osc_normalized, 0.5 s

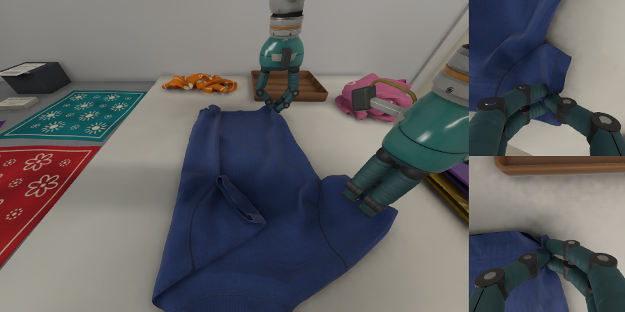R 584 -103 836, 1 -5 -100, 1 -100 5, 0, tips 0 -6 143, 12 7 145, -12 7 145. L 313 -184 841, 0 2 -100, 49 -87 -2, 0, tips 0 6 142, 12 -6 145, -12 -7 144. Base. Head 0 45. Camera 189 0 1047, 71 0 -71, 0 -100 0

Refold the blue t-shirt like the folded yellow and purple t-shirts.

[0.002, 0.006, 0.014, -0.019, -0.020, -0.003, 0.99, 0.000, 0.000, 0.000, 0.000, 0.000, 0.000, 0.000, 0.000, 0.000, -0.004, 0.010, 0.041, -0.056, -0.002, -0.027, 1.00, 0.000, 0.000, 0.000, 0.000, 0.000, 0.000, 0.000, 0.000, 0.000, 0.000, 0.000, 0.000, 0.000, 0.000]
